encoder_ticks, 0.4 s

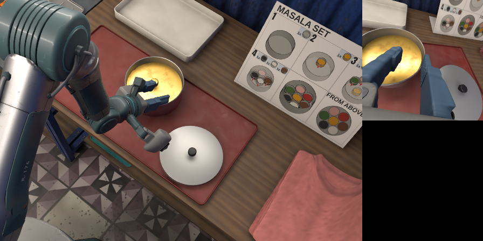R joints -1 50 125 -149 51 -3, 628 -84 112, 74 -38 -56, -46 -89 -1, 46. Torso joints 282. Base. Camera 109 -280 1050, 45 11 -89, 38 -92 7
2032,2612,3465,350,2629,2012,46,282,0,0,2048

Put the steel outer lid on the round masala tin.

2112,2607,3557,327,2698,2061,46,282,0,0,2048
